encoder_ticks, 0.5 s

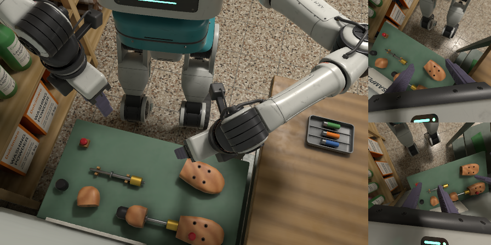R joints 133 28 -109 97 -49 86 -83, 406 -96 265, -3 7 -100, 57 82 4, 48. L joints 107 38 -95 89 -60 92 -97, 451 141 183, -19 -22 -96, -53 84 -9, 96. Torso joints 304. Base. Camera 689 103 907, -37 0 -93, -10 99 4
3560,2371,804,3157,1486,3031,1100,48,3261,2483,963,3062,1360,3092,949,96,304,0,0,2048

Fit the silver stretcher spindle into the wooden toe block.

3511,2320,746,3105,1478,2933,1286,44,3181,2537,949,3016,1398,3017,1039,96,304,0,0,2048
